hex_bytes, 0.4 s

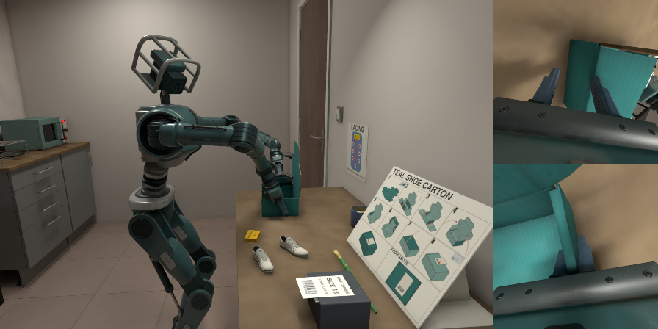R 148 484 1231, 41 91 -1, -5 1 -100, 9. L 162 425 1482, 12 80 -59, -12 -57 -81, 51. Base. Camera 507, -1 22 98, 100 3 0

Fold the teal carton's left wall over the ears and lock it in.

800800800800800800FFF8118C982082E7FA7F6834800800800
